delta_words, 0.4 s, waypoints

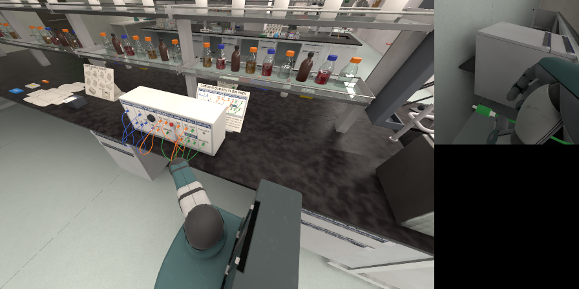R -204 1053 507, 22 55 81, -97 0 26, 15, tips 17 25 106, 17 69 108, 7 43 74. Base. Head -66 46. Camera 1559, 0 72 70, 100 0 0

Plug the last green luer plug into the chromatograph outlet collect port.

R left 2 down 26 away 25 tipaway 1 cw 1 close 1t500500501i500500499m500501499 B500500500 E501500
